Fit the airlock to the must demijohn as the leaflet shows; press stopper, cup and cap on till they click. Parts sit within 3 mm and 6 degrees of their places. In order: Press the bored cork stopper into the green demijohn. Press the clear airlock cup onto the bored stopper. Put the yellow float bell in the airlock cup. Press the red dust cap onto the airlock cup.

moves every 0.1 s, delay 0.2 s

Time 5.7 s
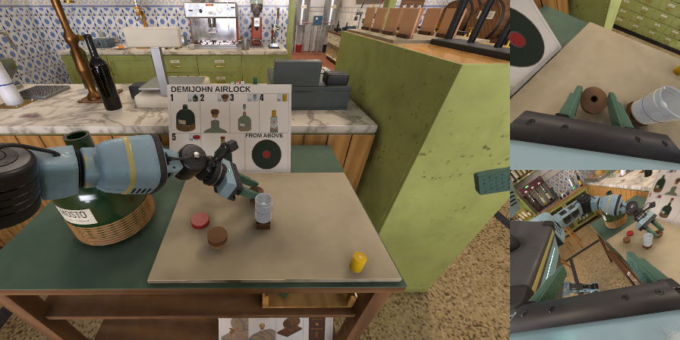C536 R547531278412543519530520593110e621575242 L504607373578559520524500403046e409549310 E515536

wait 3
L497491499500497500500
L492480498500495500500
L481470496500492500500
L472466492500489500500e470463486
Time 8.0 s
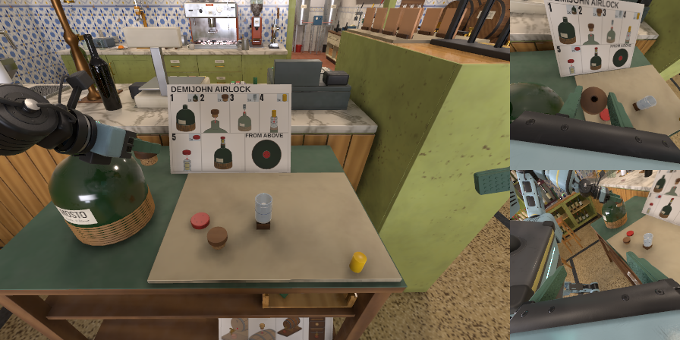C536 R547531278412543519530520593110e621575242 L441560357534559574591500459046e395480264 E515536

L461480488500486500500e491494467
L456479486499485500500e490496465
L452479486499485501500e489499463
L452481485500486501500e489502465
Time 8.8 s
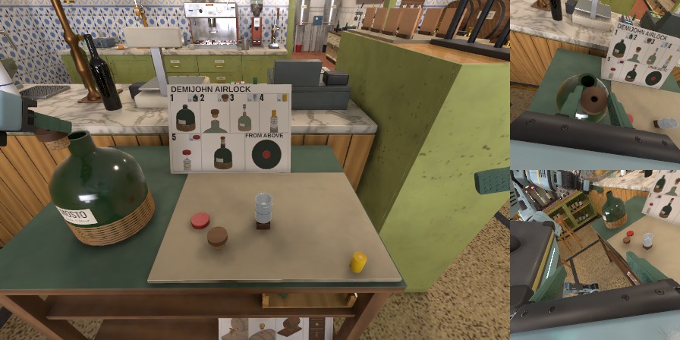C536 R547531278412543519530520593110e621575242 L406544346503559581600499497046e385478236 E515536

Le499501499
hold
hold
L501500509e493506509
L502500519e485513519
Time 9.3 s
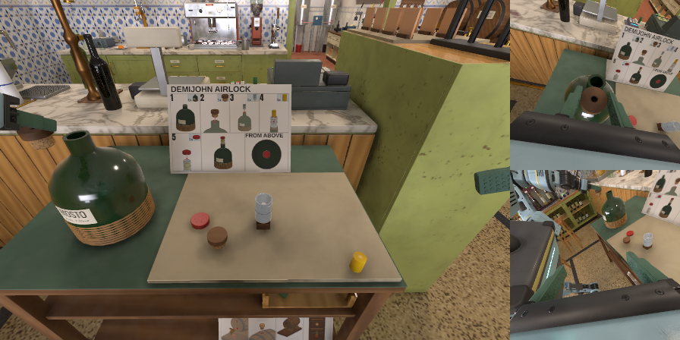C536 R547531278412543519530520593110e621575242 L402543345501559581600500500046e383480232 E515536

L502502529e481520528
L502502534e481524534
L502503530e485523531
L501503523500500500500e492515523
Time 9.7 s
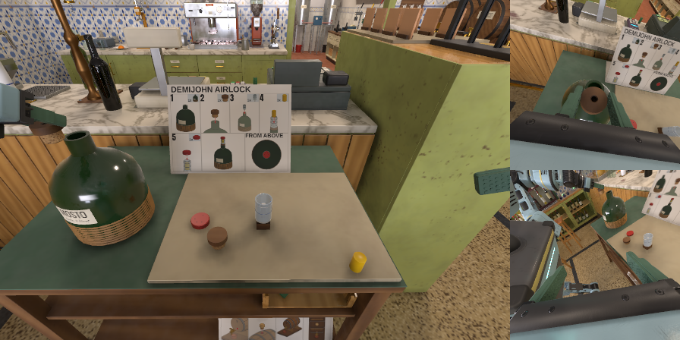C536 R547531278412543519530520593110e621575242 L403543352501559581600500500046e378485240 E515536

L501506512e497508515
L501509505500499500500
L500510501500494500500
L499511500500489500500
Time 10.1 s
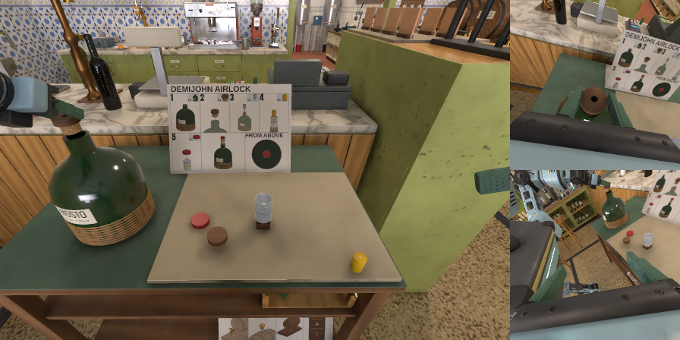C536 R547531278412543519530520593110e621575242 L404545362501559580600500500046e374491250 E515536

L499512499500489501500
L498516500499492500500
L499515503
L499513501499499500500
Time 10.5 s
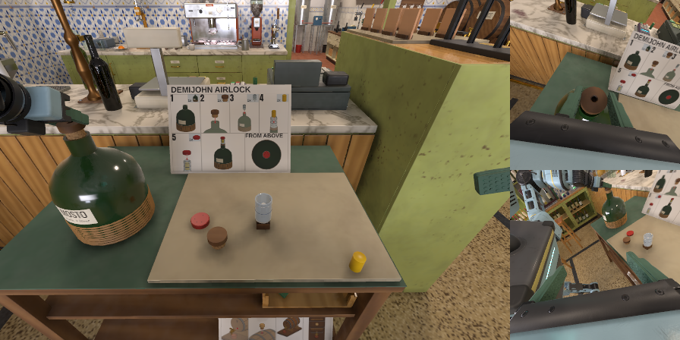C536 R547531278412543519530520593110e621575242 L404550362489559580599500513046e375493255 E515536

L499515501498500500500
L498519502496500499500
L498518502
hold
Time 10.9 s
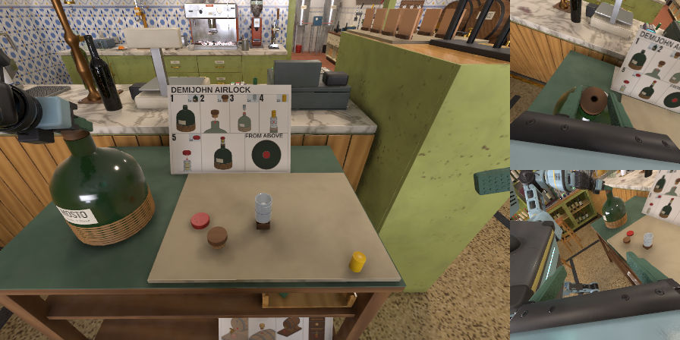C536 R547531278412543519530520593110e621575242 L404552363488558580599500515046e374494257 E515536

hold
L499509501498500500500
L500504500499500500514
L500503500
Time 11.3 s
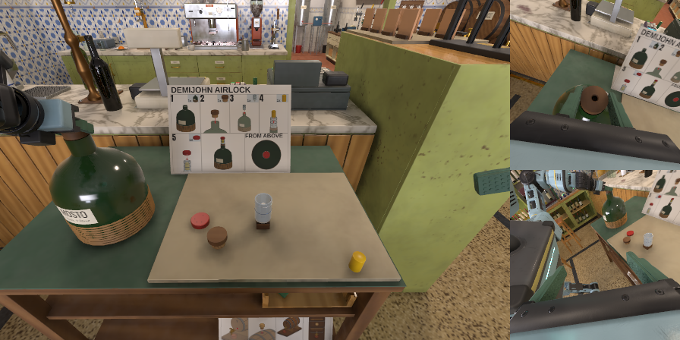C536 R547531278412543519530520593110e621575242 L404553363488559580599500514045e374494257 E515536

hold
hold
L500498500
L500493499
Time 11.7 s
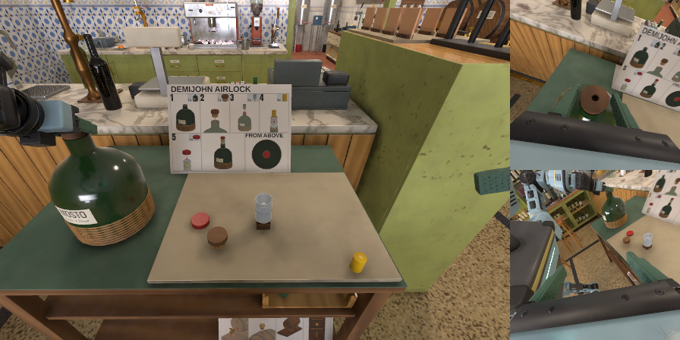C536 R547531278412543519530520593110e621575242 L404554363488560579599500515059e374494256 E515536

L500487497499500500500
L500485496499500499500
L500487496499500499500
L499493498
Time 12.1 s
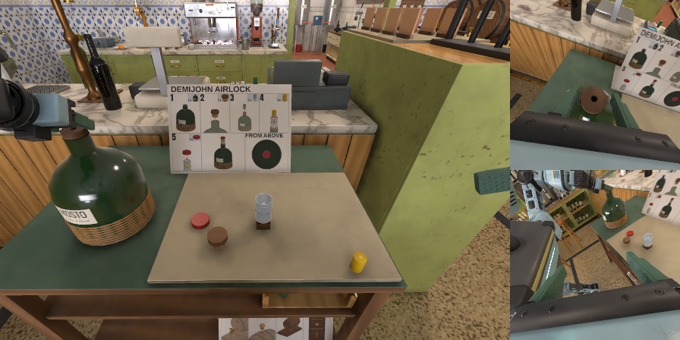C536 R547531278412543519530520593110e621575242 L404550362488560579599501515059e376492255 E515536

hold
hold
L501500500500500500467
hold
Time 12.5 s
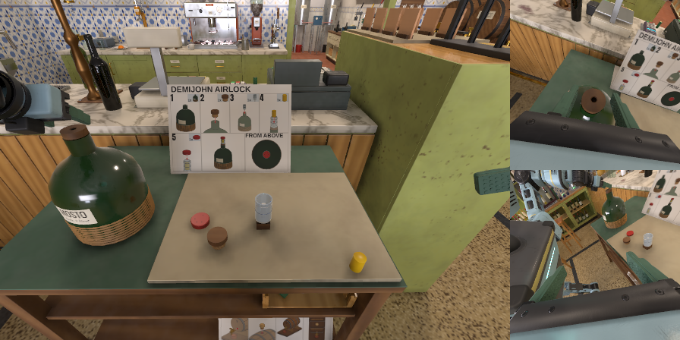C536 R547531278412543519530520593110e621575242 L404548361489561579599500515059e377490253 E515536

L500500500
hold
hold
hold
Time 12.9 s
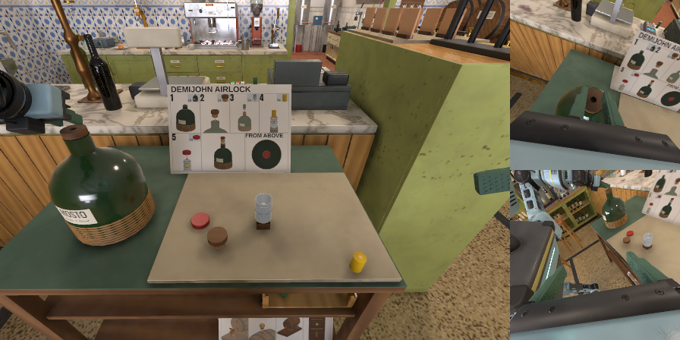C536 R547531278412543519530520593110e621575242 L404548361489561579599500515026e377490253 E515536

hold
L500504500
L500508500499500500500
L500511501
L500511501498500500500
L499514501
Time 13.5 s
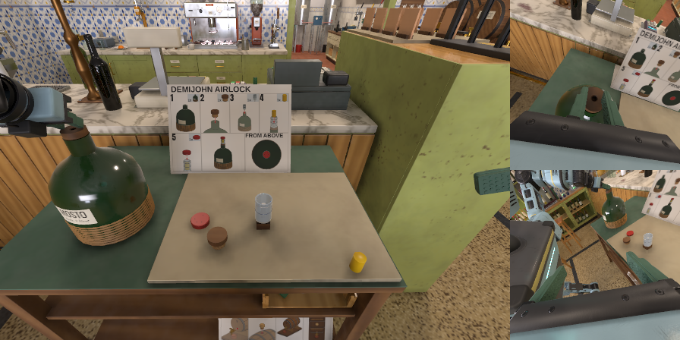C536 R547531278412543519530520593110e621575242 L404549361489561578599500515026e376490253 E515536

L498517501
L498518501497499499500
hold
hold
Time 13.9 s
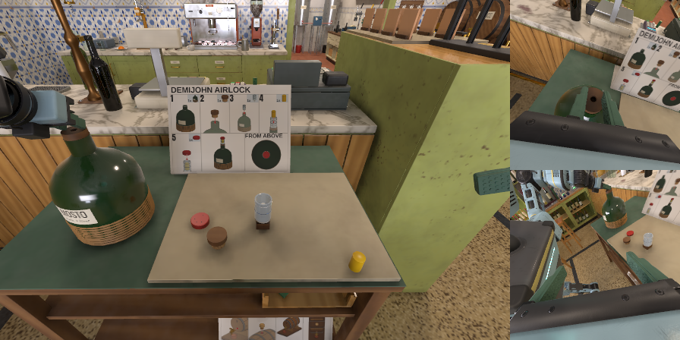C536 R547531278412543519530520593110e621575242 L404550362488560579599500515026e376491255 E515536

L498506499497500499500
L500495497498500499500
L508489490499503500500e493503489
L520486482500506500540e489507486
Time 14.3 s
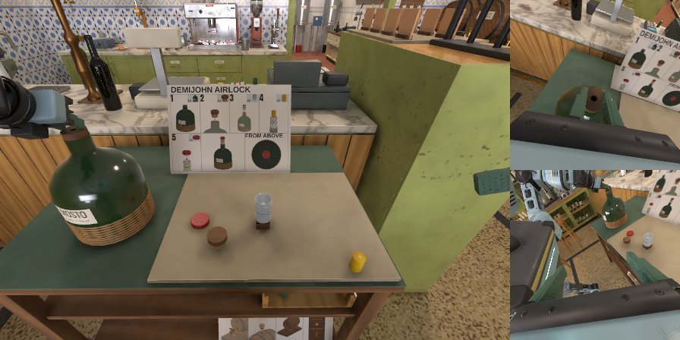C536 R547531278412543519530520593110e621575242 L404550361488561578599500515026e376491254 E515536

L534492481500508500500e496502493
L547499486500510500500e505496504
L553507492500512500500e509495513
L554512496500514500500
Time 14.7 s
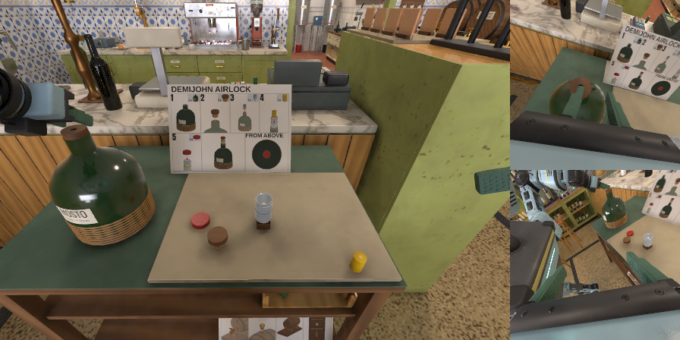C536 R547531278412543519530520593110e621575242 L417546354497561579600500503055e375491251 E515536

L553515497500515500500
L552516496500515499500
L551518496500515499500
L552520495500516500500
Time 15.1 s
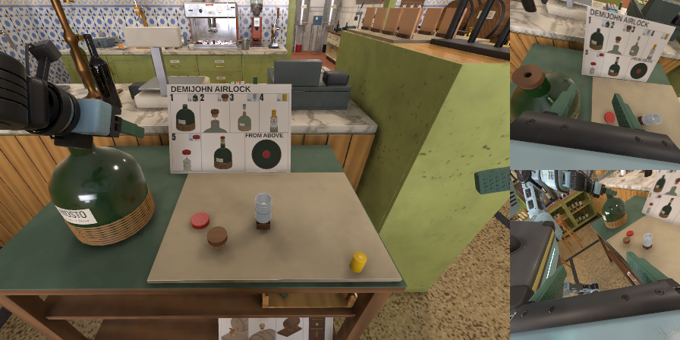C536 R547531278412543519530520593110e621575242 L440552352514561578598500483066e380490260 E515536

L551523495500517500500
L549524494500517499500
L547525493501516499500
L546526492501516500500
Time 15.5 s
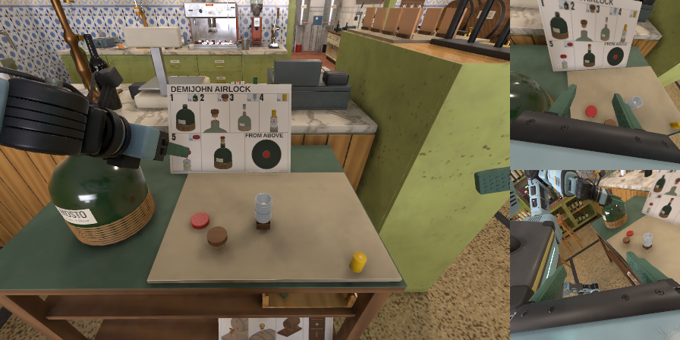C536 R547531278412543519530520593110e621575242 L460560350530561573593500462066e385491270 E515536

L546529491500516500500e515521534
L544531492500515500500
L540534493500514500500
L538537494501513499500
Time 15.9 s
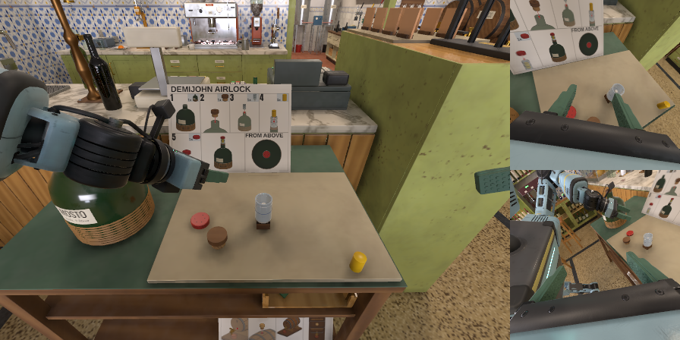C536 R547531278412543519530520593110e621575242 L482573346547561563580500440066e394500287 E515536

L533538497501512499500
L526538500500510500500
L517530502500507500500
L509521502500504500500
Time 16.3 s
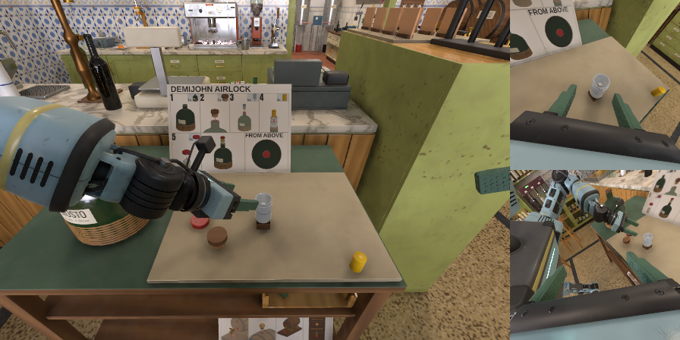C536 R547531278412543519530520593110e621575242 L495587344557561555569500428066e400509298 E515536

L503510501
L501503501
hold
hold
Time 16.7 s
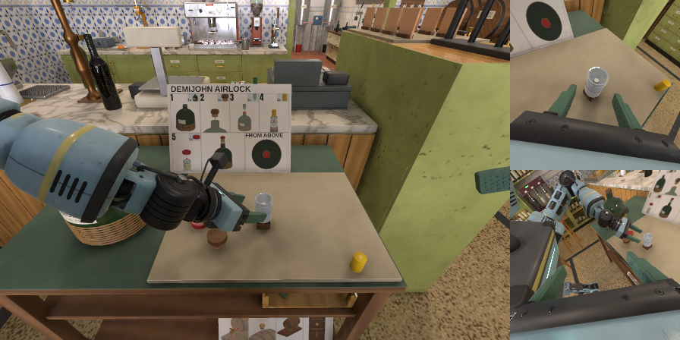C536 R547531278412543519530520593110e621575242 L499595344560561552566500424066e404517303 E515536

L506507505e500512505
L512513511e504522510
L516517515e508527512
L517516516501501500500e512523511
L515514513e512520509
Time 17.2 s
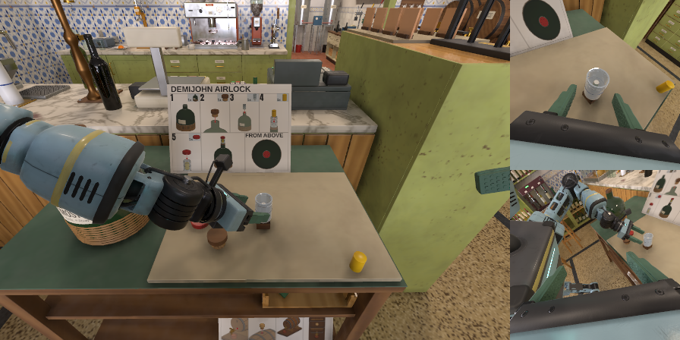C536 R547531278412543519530520593110e621575242 L502598346560561552566500424066e405522305 E515536

L512507510e508516506
L506504505
L502501502
hold
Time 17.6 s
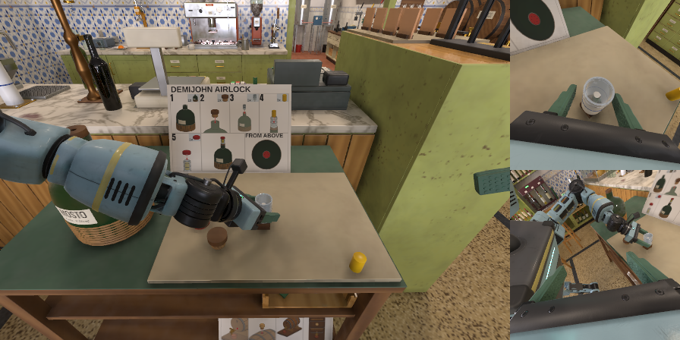C536 R547531278412543519530520593110e621575242 L509604352560561552565500424066e410531309 E515536

L500500500500499500460
L500500500500499500460
L500500500500500500460
L499500500500500500460
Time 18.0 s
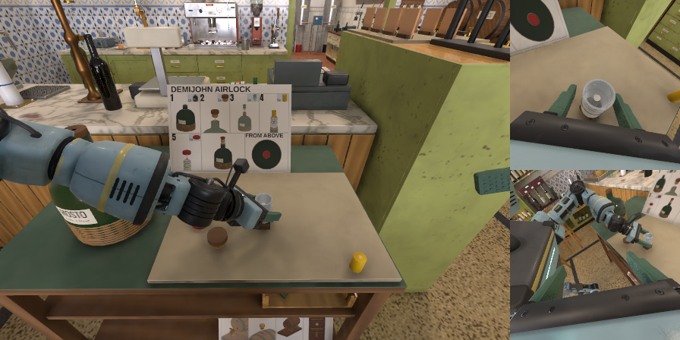C536 R547531278412543519530520593110e621575242 L509604353560561552565500424061e410532309 E515536

L499500500500500500490
L500500500500500500490
L500500500500500500490
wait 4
L500492500
L499483500e497491497
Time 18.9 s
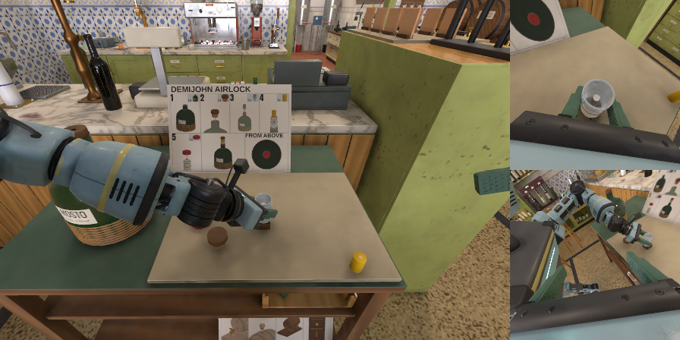C536 R547531278412543519530520593110e621575242 L509604353560561552565500424041e410532309 E515536

L497477500500499500500e492489495
L493474501500497500500e490484493
L483467502500495500500e487478489
L474462503500492500500e481473484
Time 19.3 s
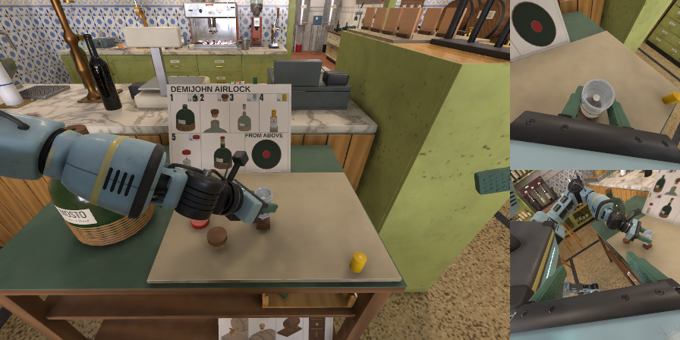C536 R547531278412543519530520593110e621575242 L508596353560561553566500425041e407526307 E515536

L466461504500490500500e476473480
L461463505499489500500e473476477
L457465505499488500500
L456467505500487500500
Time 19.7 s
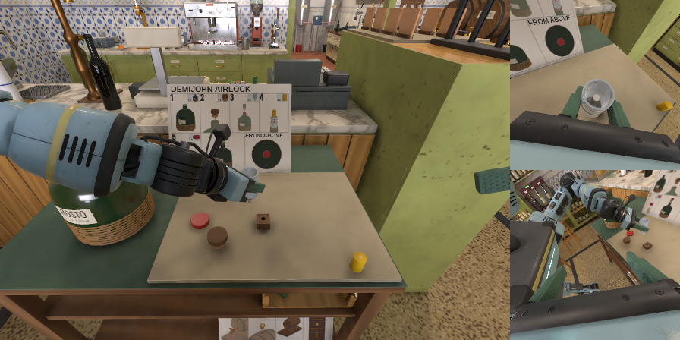C536 R547531278412543519530520593110e621575242 L498582354554560559574500432041e400518302 E515536

L455468505500485500500
L454469506500485500500
L453469506500485501500
L452470506500485501500
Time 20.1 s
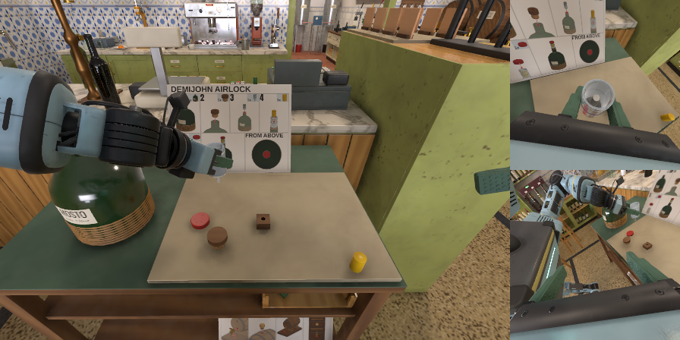C536 R547531278412543519530520593110e621575242 L479568356542560568585500448041e388510291 E515536

L451471505499484500500
L450472505499484500500
L450474506500485501500e481506480
L449475506500485501500
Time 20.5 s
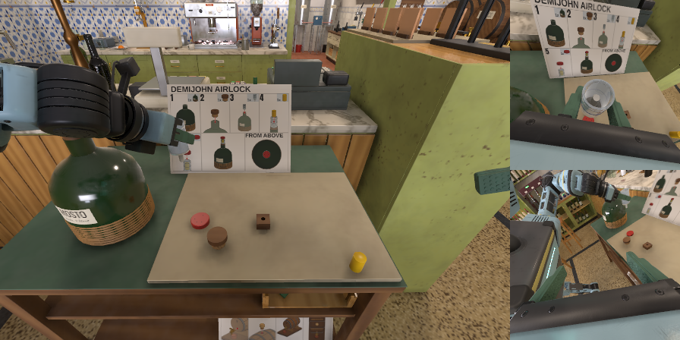C536 R547531278412543519530520593110e621575242 L459555359526561575595500468041e378508279 E515536

L449475505500485500500
L449476505500486500500
L447479505500486500500
L447482505500487501500
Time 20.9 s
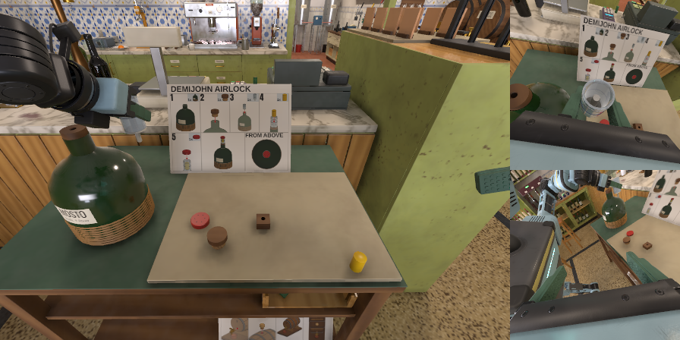C536 R547531278412543519530520593110e621575242 L435542361507561579600500491041e369512269 E515536

L448486505500489501500
L452491505500491500500e488519492
L463499503500493500500e490519495
L476505502500495501500
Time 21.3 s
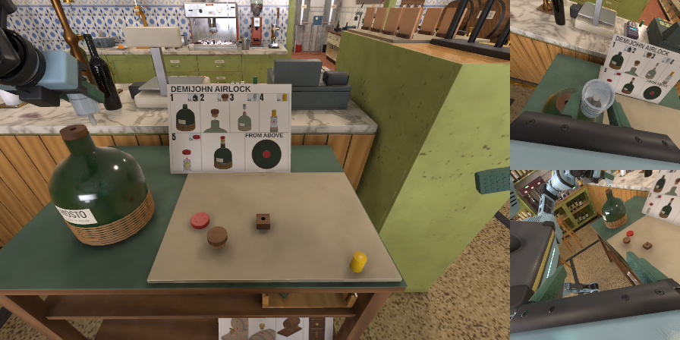C536 R547531278412543519530520593110e621575242 L415535363495561579600500507041e364516265 E515536

L488504501
L497501501
hold
hold
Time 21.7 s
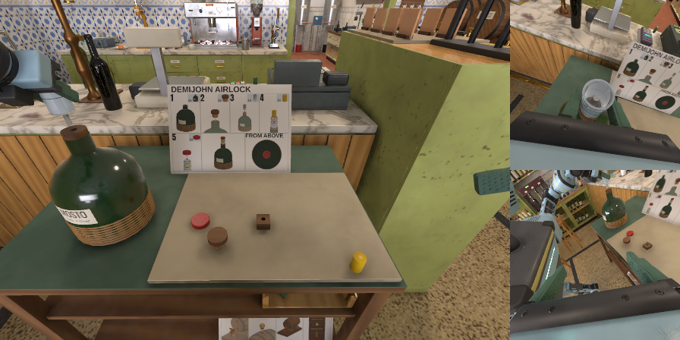C536 R547531278412543519530520593110e621575242 L403536364489561578599500514041e361522263 E515536

L500505500
L500509500
L500510500
L501509500
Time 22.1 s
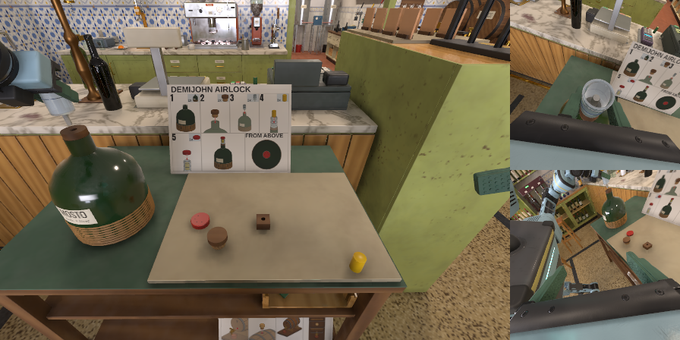C536 R547531278412543519530520593110e621575242 L403538364488561578599500514041e361523263 E515536

L501511500
L500515500
L499515501
L499515501
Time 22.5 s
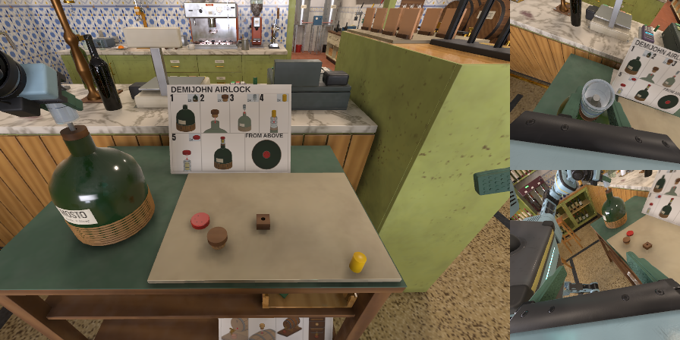C536 R547531278412543519530520593110e621575242 L404541364489561579599500514041e361525263 E515536

L499514501499500500500
L499514501498500499500
L499515501497499499500
hold
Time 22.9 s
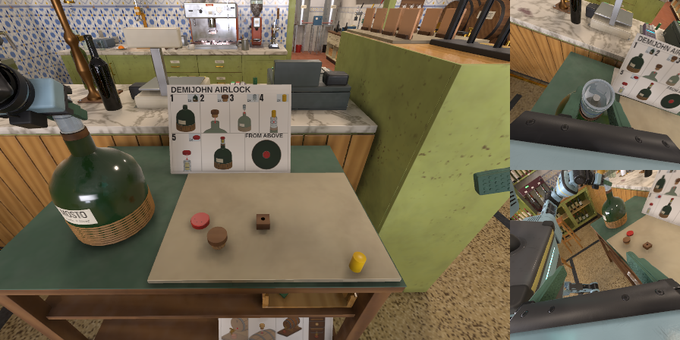C536 R547531278412543519530520593110e621575242 L404546364489560579599500514041e360527264 E515536

hold
L498515502497500499500
hold
hold
L499509501498500500500
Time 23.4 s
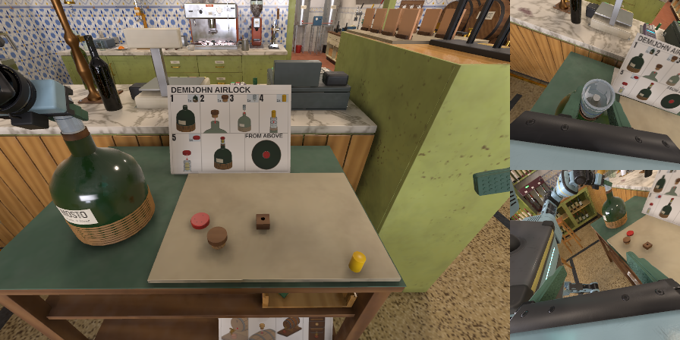C536 R547532278412543519530520593110e621575242 L404546365489560579599500514041e360527264 E515536

L499505500499500500518
L499504500
hold
hold
hold
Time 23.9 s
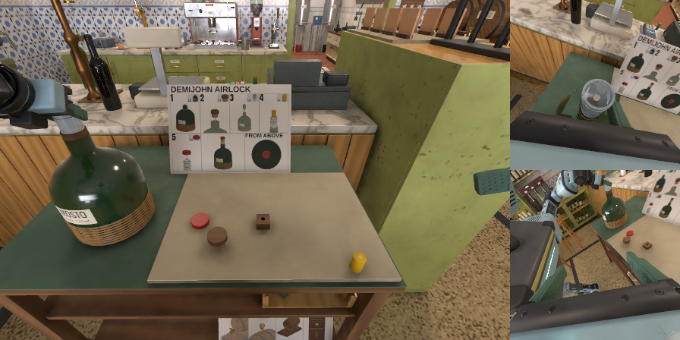C536 R547531278412543519530520593110e621575242 L404546364488560579599500514041e360527263 E515536

hold
L501499500
hold
hold
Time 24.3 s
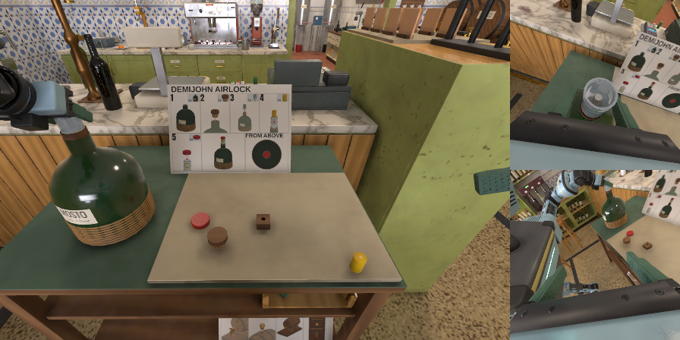C536 R547531278412543519530520593110e621575242 L404547364488561578599500514059e360527263 E515536

hold
L502499491501501500500
L505499480501503500500
L511500467500506500500
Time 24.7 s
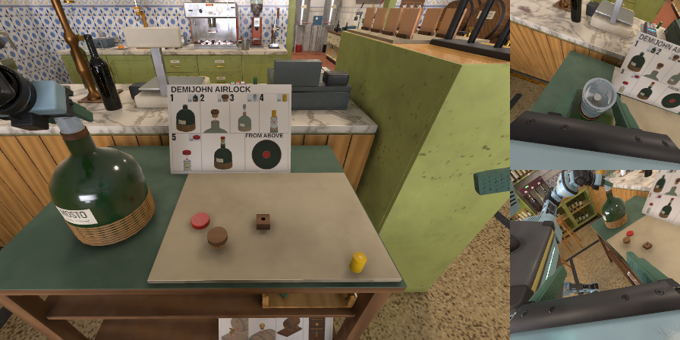C536 R547531278412543519530520593110e621575242 L404547364489561578599500514059e360527263 E515536

L519502460500509500500
L530508462500511499500
L536513470500511499500
L525510483500507500500
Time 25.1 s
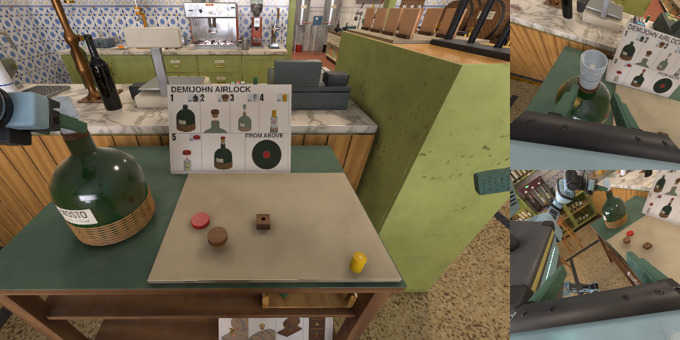C536 R547531278412543519530520593110e621575242 L412548347499560580600500502059e356544259 E515536

L510504495
L502501500
Re500500501 L500500500499500500500e501502502
L500500500e502506503
